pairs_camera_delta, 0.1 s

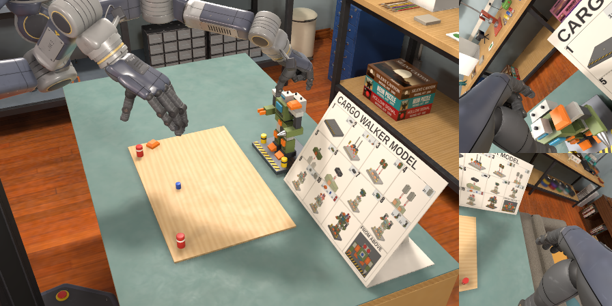R -146 -64 951, 0 81 58, 97 14 -20, 96, tips 15 -12 123, 21 106 124, 4 106 125, -13 107 122, -28 104 102. L 179 -177 1383, -8 67 73, -92 24 -32, 55, tips 15 0 124, 15 -96 126, 7 -44 74, -10 -40 66, -21 -39 60. Base. Camera 914, -1 -81 -59

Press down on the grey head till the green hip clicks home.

R: position x=+0 y=-1 z=+1 rotation rx=-0.1 ry=+0.0 rz=+0.0 | L: position x=-8 y=-10 z=+13 rotation rx=-6.8 ry=+1.9 rz=-2.0 grip=-13 thumb thumb_x=+0 thumb_y=-12 thumb_z=+0 index index_x=+0 index_y=+9 index_z=-1 middle middle_x=+0 middle_y=+1 middle_z=-1 ring ring_x=+0 ring_y=+0 ring_z=-1 little little_x=+1 little_y=+0 little_z=+0 | base forward=+0 left=+0 turn_left=+0.0
